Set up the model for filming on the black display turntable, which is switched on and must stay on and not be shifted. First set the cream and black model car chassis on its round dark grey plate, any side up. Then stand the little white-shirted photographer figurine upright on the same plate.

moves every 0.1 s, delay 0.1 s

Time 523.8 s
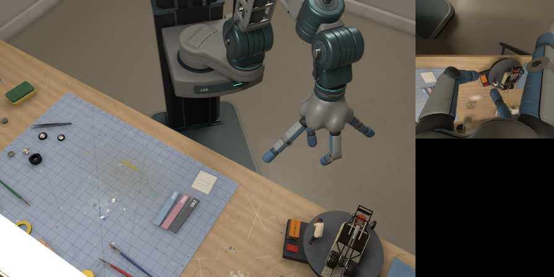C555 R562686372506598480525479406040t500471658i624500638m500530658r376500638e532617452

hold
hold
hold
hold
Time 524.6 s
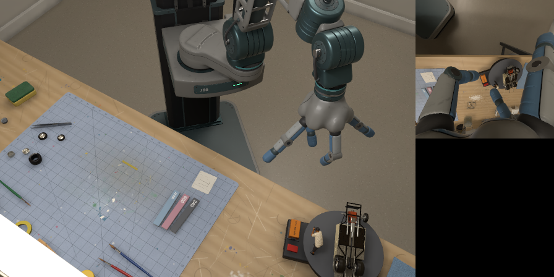C555 R562686372506598480525479406040t500471658i624500638m500530658r376500638e532617452

hold
hold
hold
hold
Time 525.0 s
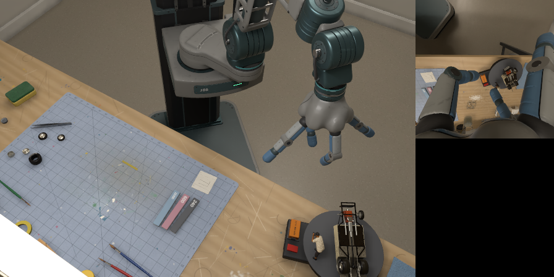C555 R562686372506598480525479406040t500471658i624500638m500530658r376500638e532617452

hold
hold
hold
hold
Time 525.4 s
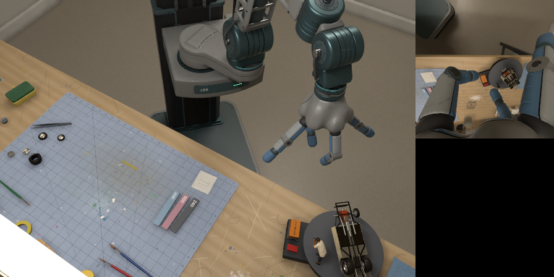C555 R562686372506598480525479406040t500471658i624500638m500530658r376500638e532617452

hold
hold
hold
hold
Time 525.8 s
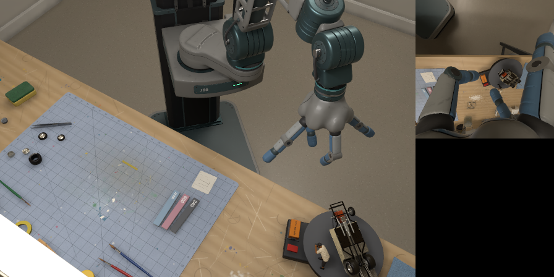C555 R562686372506598480525479406040t500471658i624500638m500530658r376500638e532617452

hold
hold
hold
hold
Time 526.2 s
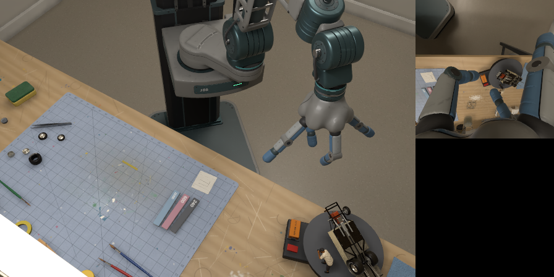C555 R562686372506598480525479406040t500471658i624500638m500530658r376500638e532617452

hold
hold
hold
hold
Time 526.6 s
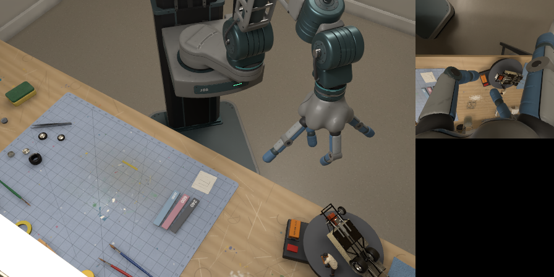C555 R562686372506598480525479406040t500471658i624500638m500530658r376500638e532617452

hold
hold
hold
hold
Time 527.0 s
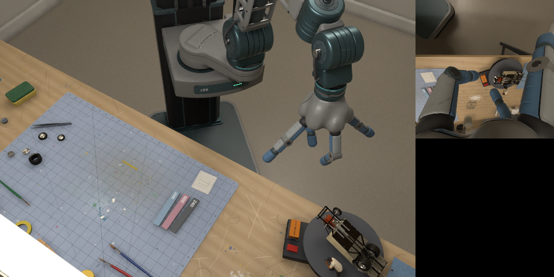C555 R562686372506598480525479406040t500471658i624500638m500530658r376500638e532617452

hold
hold
hold
hold
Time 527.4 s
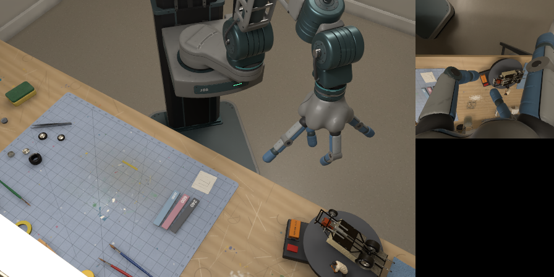C555 R562686372506598480525479406040t500471658i624500638m500530658r376500638e532617452

hold
hold
hold
hold
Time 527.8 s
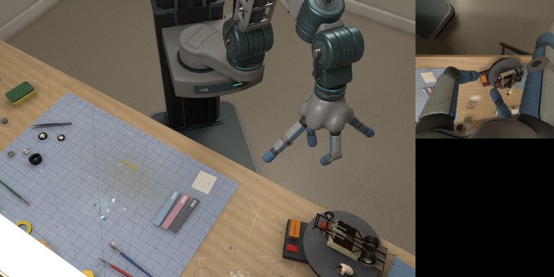C555 R562686372506598480525479406040t500471658i624500638m500530658r376500638e532617452

hold
hold
hold
hold
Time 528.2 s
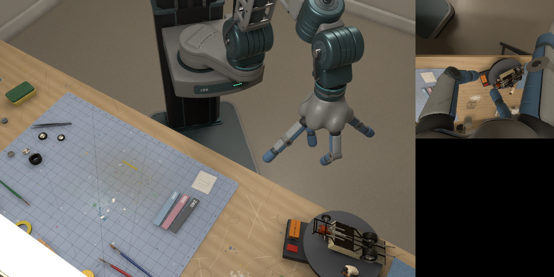C555 R562686372506598480525479406040t500471658i624500638m500530658r376500638e532617452

hold
hold
hold
hold
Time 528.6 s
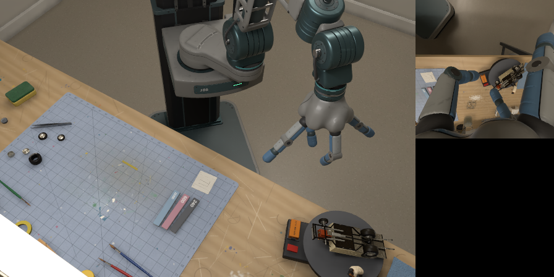C555 R562686372506598480525479406040t500471658i624500638m500530658r376500638e532617452

hold
hold
hold
hold
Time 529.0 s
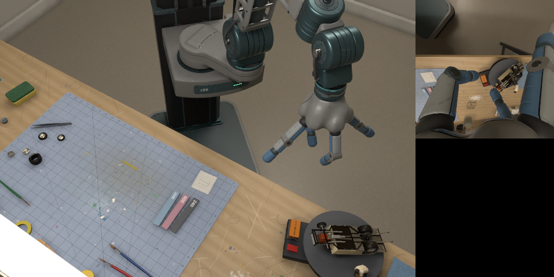C555 R562686372506598480525479406040t500471658i624500638m500530658r376500638e532617452

hold
hold
hold
hold
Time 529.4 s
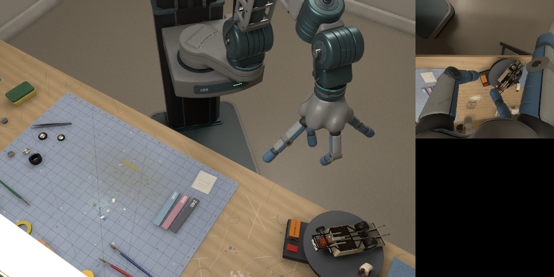C555 R562686372506598480525479406040t500471658i624500638m500530658r376500638e532617452

hold
hold
hold
hold
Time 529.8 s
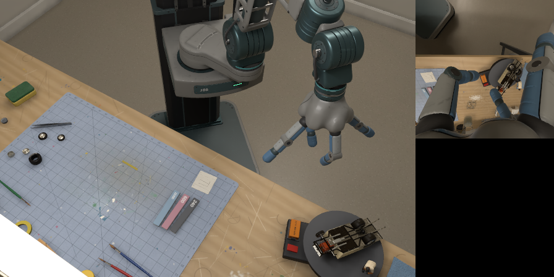C555 R562686372506598480525479406040t500471658i624500638m500530658r376500638e532617452

hold
hold
hold
hold
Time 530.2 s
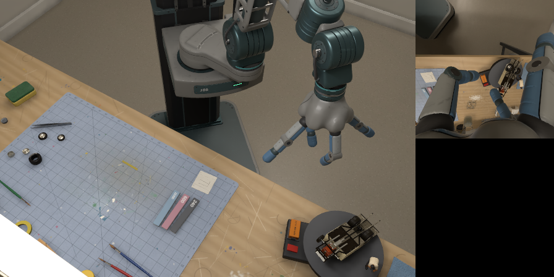C555 R562686372506598480525479406040t500471658i624500638m500530658r376500638e532617452

hold
hold
hold
hold
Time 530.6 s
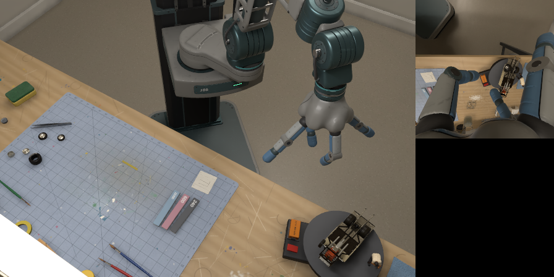C555 R562686372506598480525479406040t500471658i624500638m500530658r376500638e532617452

hold
hold
hold
